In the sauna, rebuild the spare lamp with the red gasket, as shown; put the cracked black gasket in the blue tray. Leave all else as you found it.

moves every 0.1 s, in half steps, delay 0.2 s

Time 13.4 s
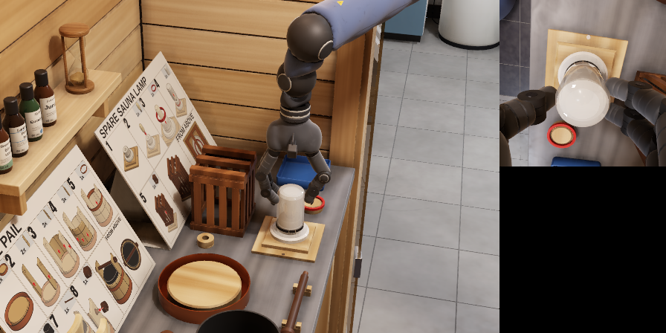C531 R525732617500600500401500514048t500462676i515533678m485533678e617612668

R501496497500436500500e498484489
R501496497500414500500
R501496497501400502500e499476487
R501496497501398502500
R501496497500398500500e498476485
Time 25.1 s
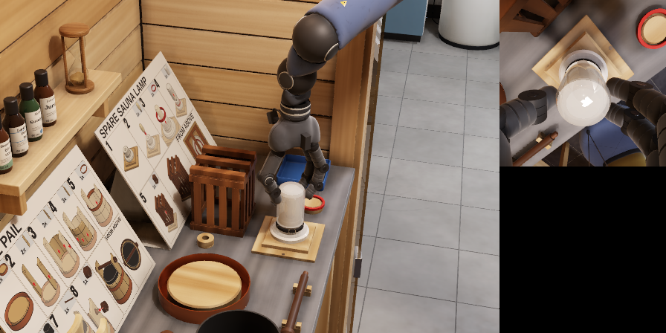C531 R525730617500600500575500566048t500463677i515534678m485534678e615587650

R504496495498396501500
R502496496498402501500
R502496496498420501500e498504501
R502496496500444500500e501522523
R501496497500472500500
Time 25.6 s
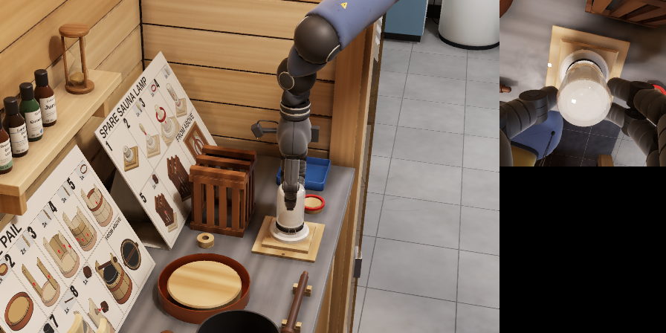C531 R525730617500600500494500600048t500464677i515535678m485535678e615581644

hold
hold
Rt500514496i500489498e501518516
R501496497498502501500t500506499i500495499m500495499
Rt500499500i500501500m500501500e503526524
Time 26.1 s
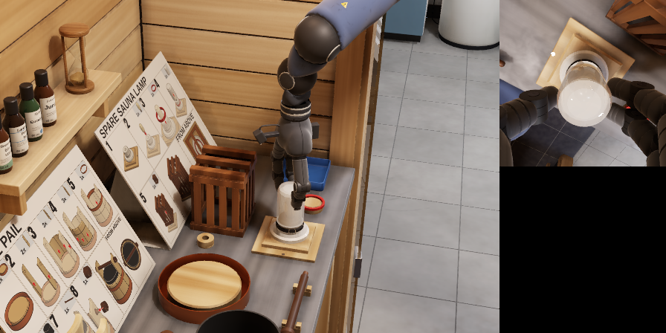C531 R526730617500600501476499597048t500464677i515535678m485535678e615583647

R501496497500506500500t500498500i500502500m500502500e500530526
R501496497500524500500t500497500i500503500m500503500e500540533
R501498497500546500500t500497500i500503500m500503500
R503498498499572498500t500495500i500505500m500505500
R502498499501592497500
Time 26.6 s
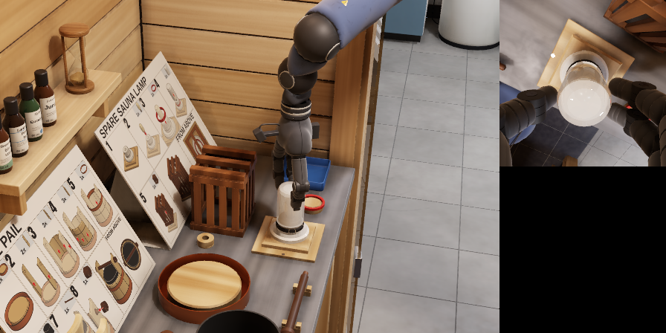C531 R525730617499600500487500599055t500461677i515538678m485538678e616590654

R501498497501602497500m500502500
R501498497502604499500e498534523
R499496498502604499500
R501496497502604499500
R502498499500604500500e500532519
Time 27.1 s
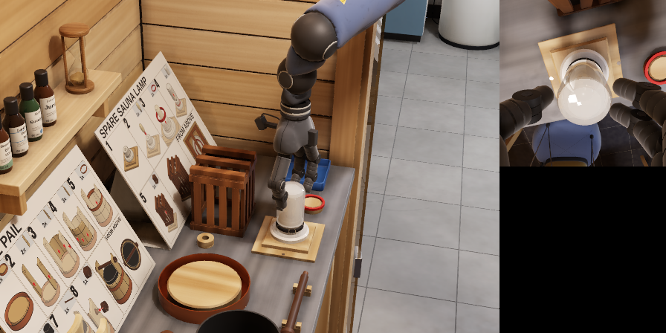C531 R526730617500600500567500575063t500456677i515542678m485542678e617598660

R502498499500604500500
R501498497500602500500
R501498497501602497500e495532515
R501498497501602497500
R501496497502602499500
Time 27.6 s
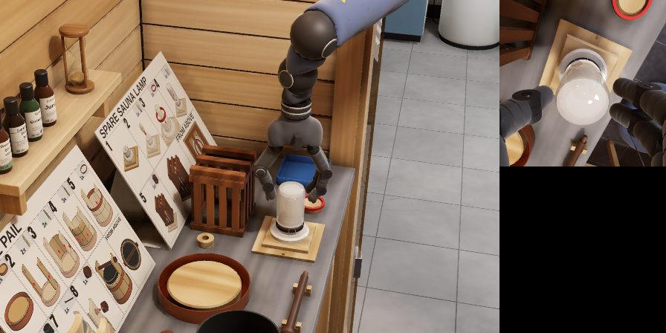C531 R526730617500600500600500490063t500456677i515542678m485542678e617606665

R502498499502600499500e500526514
R501498497500598500500
R501496497500598500500
R501498497502600499500e498526511
R502498499501600497500
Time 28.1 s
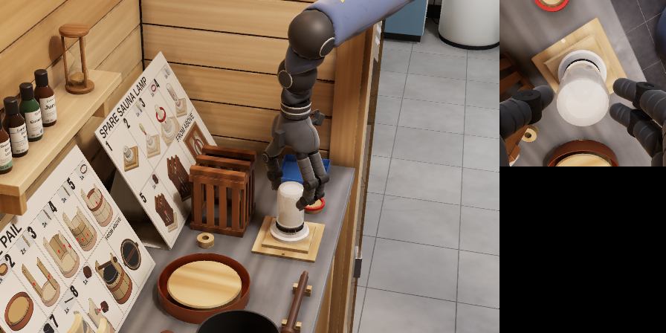C531 R525730617500600500553500415063t500456677i515542678m485542678e617613668

R501496497499598498500
R501498497500598500500e499526510
R501498497502598499500
R501496497502598499500e498522508
R502498499500600500500
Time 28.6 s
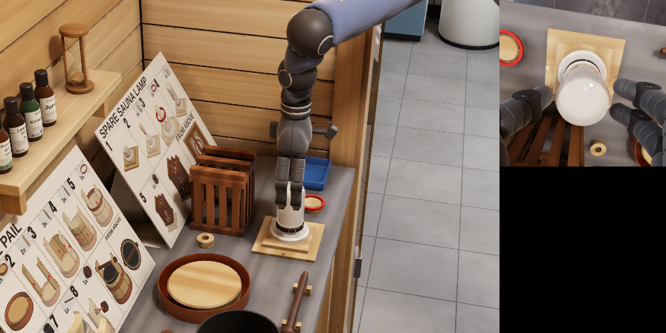C531 R526730617500600500467500406063t500456677i515542678m485542678e617618670

R501498497500600500500e498522508
R501498497499592498500e497510502
R500496496500574500500e499480491
R502498496500550500500e501468487
R503496498500524500500
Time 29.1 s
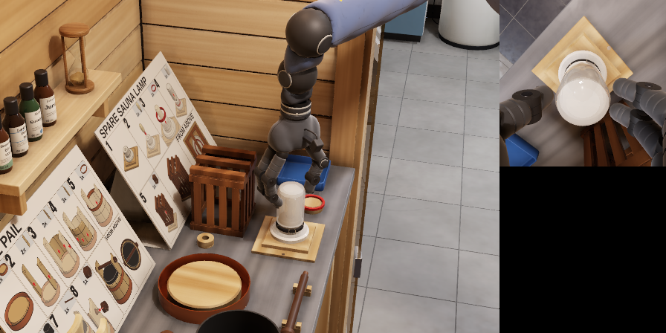C531 R525730617500600500407500464063t500456677i515542678m485542678e617620671

R502496499500508500500
hold
hold
Rt500505500i500495500m500495500
hold
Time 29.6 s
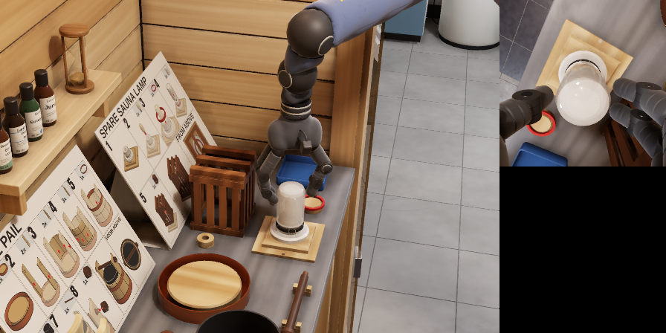C531 R526730617500600500402500480063t500456677i515542678m485542678e617617670

Rt500505500m500495500
Rt500506500i500495500m500495500
Rt500501500i500495500m500495500
Ri500495500m500495500
Rt500504499i500499500m500498500
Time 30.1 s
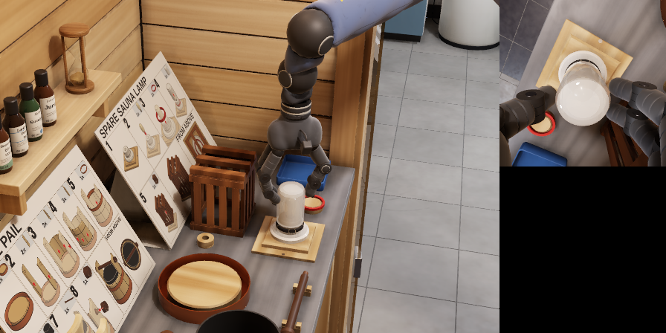C531 R526730617500600500402500480052t500461677i515536678m485536678e617617670

Rt500511498i500496499m500495499
Rt500517496i500492498m500491498
Rt500517496i500490498m500489497
R501498497500492500500t500517496i500489498m500488497e498488494
R500496496500472500500e498478489
R501496497500448500500
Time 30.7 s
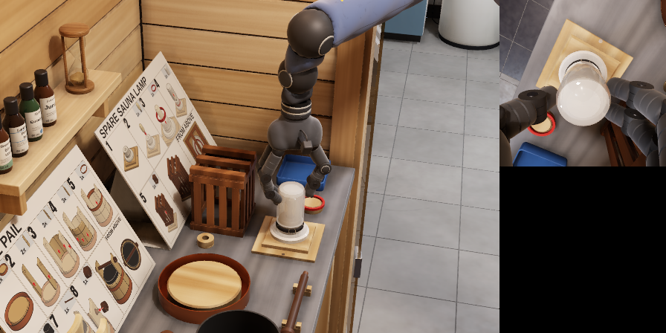C531 R526730617500600500402500478049t500463677i515534678m485534678e617616670

R501496497500424500500e499484491
R501496497500408500500
R500496496501402502500e497478488
R500496496501400502500
R501496494500400500500e499476487
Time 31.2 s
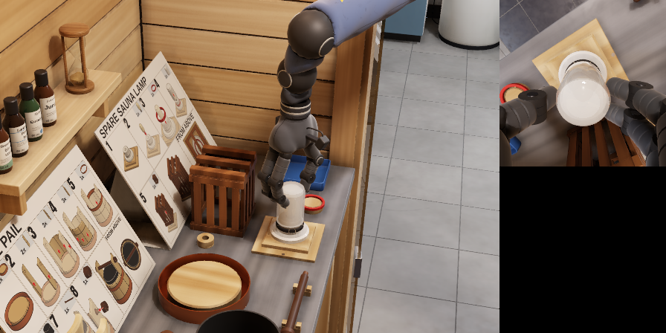C531 R526730617500600500438500422049t500463677i515534678m485534678e617609667

R501496494500400500500
R501496494498400501500e499478487
R501496494498400501500
R501496494499398503500e499476484
R501496494499396503500
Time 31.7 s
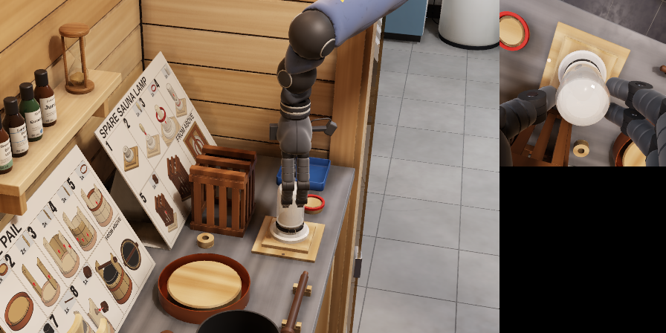C531 R526730617500600500523500403049t500463677i515534678m485534678e617602663

R501496494500396500500e495476482
R501496494500396500500
R501496494498396501500e496472479
R501496494498396501500
R501496494498396501500
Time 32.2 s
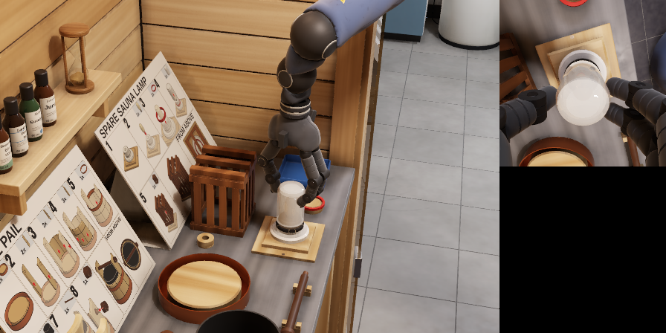C531 R525729617500600500592500461049t500463677i515534678m485534678e617595657

R501496494499394503500e497474476
R503496493499394503500
R503496493500396500500
R501498494500396500500e492474472
R501496494498394501500
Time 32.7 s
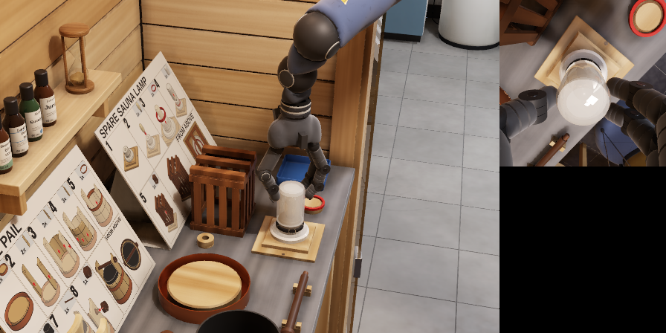C531 R525729617500600500585500552049t500463677i515534678m485534678e616587650

R504496495498394501500
R504498495498396501500e494474468
R502498496499398503500
R502496496498414501500e497498495
R502496496498434501500i500488497m500487497e502524525
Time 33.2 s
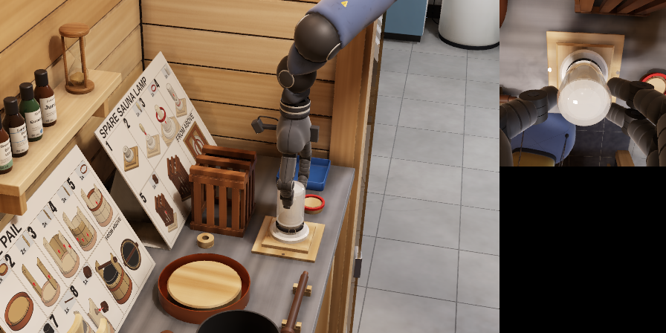C531 R525729617500600500507500600049t500464677i515535678m485535678e614578641

R502498499498462501500e502528529
R501498497500484500500
hold
hold
R501498497498502501500t500513497i500490498m500489498e502518518
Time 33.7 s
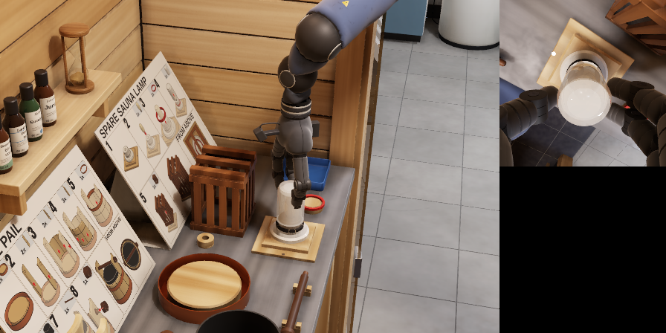C531 R526729617500600501475499597049t500464677i515535678m485535678e615580644

R501498497498504501500t500505499i500496499m500495499e502524525
Rt500499500i500501500m500501500e500526526
R501498497499506498500t500498500i500502500m500502500e497530525
R501498497499524498500t500497500i500503500m500503500e500538533
R501498497500546500500t500496500i500504500m500503500
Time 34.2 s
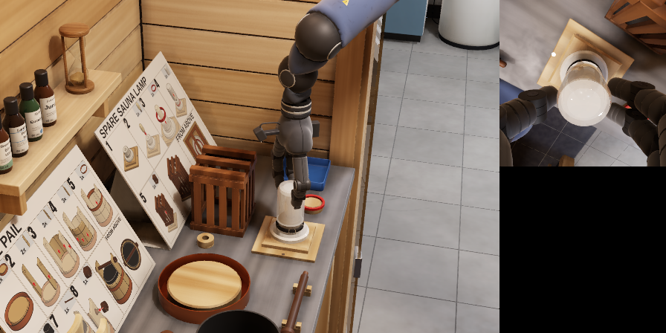C531 R525729617500600500478500597052t500462677i515537678m485537678e616584649

R502498499502572499500t500495500i500506500m500505500
R502496496502592499500i500504500m500504500
R502498496502602499500i500502500m500502500
R502498499500604500500
R500498500500604500500e501534523
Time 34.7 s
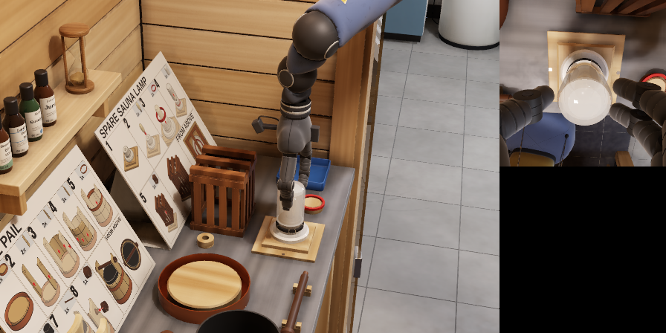C531 R526729617500600500543500590063t500457677i515542678m485542678e617593656

R500496500499604498500
R500496496501604497500
R501498497502604499500e497532518
R501498497502602499500
R501498497500602500500
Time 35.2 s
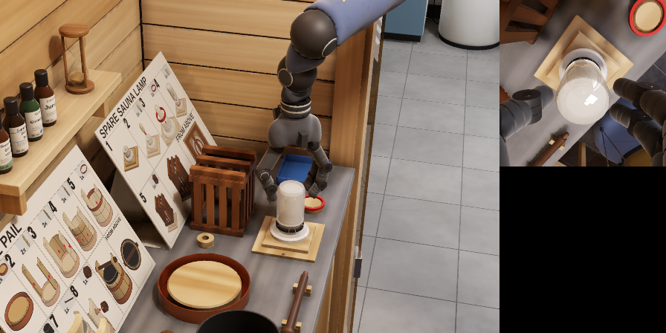C531 R525729617500600500598500518063t500456677i515542678m485542678e617601662

R502498499500602500500e498530515
R502498499502602499500
R501496497501600497500
R501496497499598498500e497530514
R501498497500598500500
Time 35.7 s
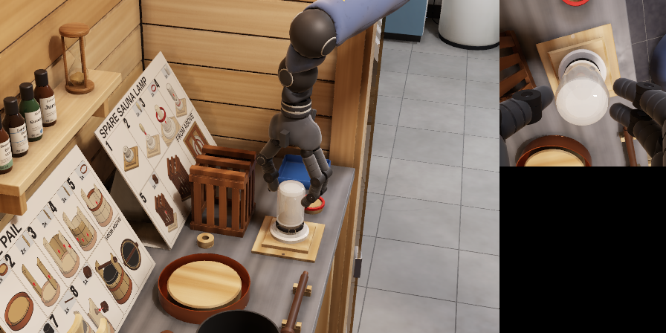C531 R526729617500600500574500432063t500456677i515542678m485542678e617608666

R501498497502598499500
R501498497502598499500e496524509
R501498497500600500500
R502496499500600500500
R503498498499598498500e498528511
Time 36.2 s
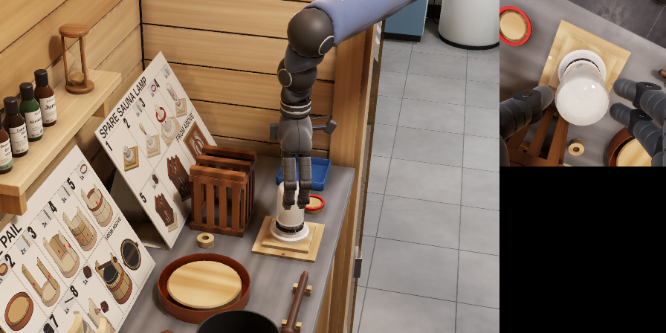C531 R525729617500600500493500400063t500456677i515542678m485542678e617614669

R501498497501598497500
R500496496502600499500e497520507
R501498497500600500500
R501496497500592500500e500512504
R502498499500574500500e500482493
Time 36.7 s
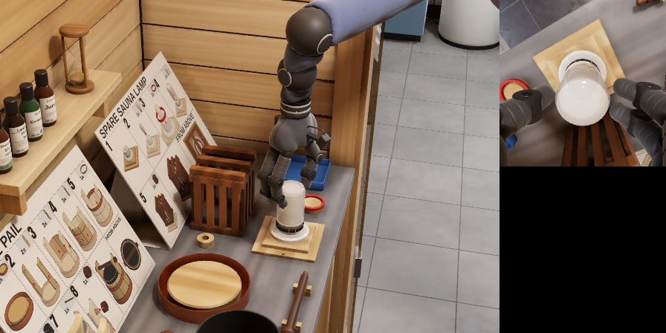C531 R525729617500600500417500444063t500456677i515542678m485542678e617620671

R501496497500550500500e500466486
R502496496500526500500
hold
R502498499
hold
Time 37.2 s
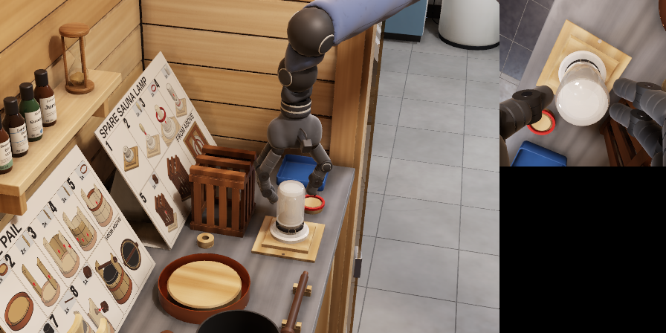C531 R526729617500600500402500481063t500456677i515542678m485542678e617615669

hold
Rt500503500i500498500m500497500
Rt500506500i500495500m500495500
Rm500495500
Rt500506500i500495500m500495500
Rt500500499i500495500m500495500
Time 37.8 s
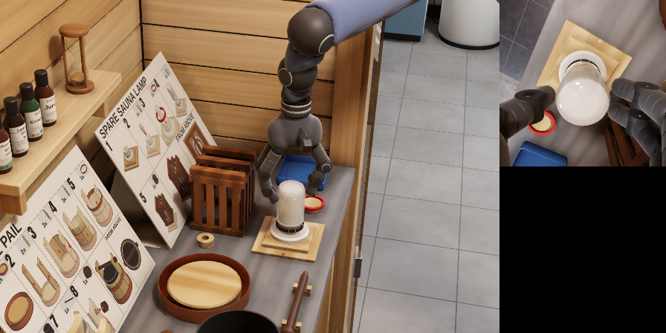C531 R526729617500600500402500480055t500460677i515538678m485538678e617615669

Ri500495500m500495500
Rt500502499i500501500m500499500
Rt500508499i500498499m500497499
Rt500514497i500494498m500493498
Rt500518496i500489498m500489497
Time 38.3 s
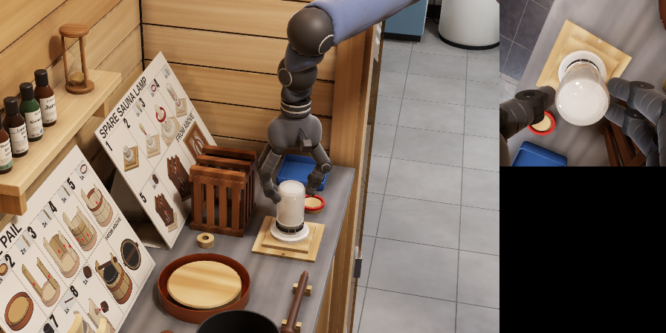C531 R526729617500600500402500480052t500461677i515536678m485535678e617615669

R501498497500498500500t500516496m500488497
R501496497500482500500
R501496497500462500500e497492495
R501496497500436500500
R500496496500414500500e498480489
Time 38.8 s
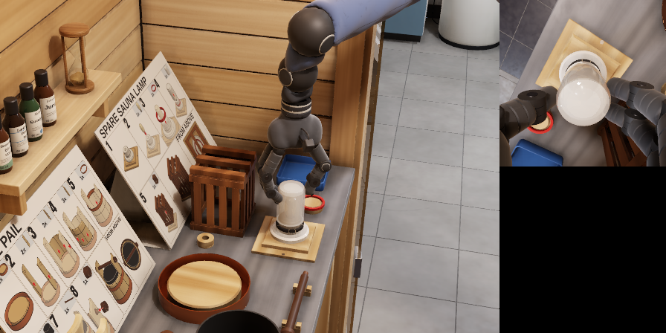C531 R526729617500600500405500467049t500463676i515534678m485535678e618614669

R500496496501402502500
R500496496501400502500e500478488
R500496496500400500500
R500496496500400500500e497478488
R500496496499400503500
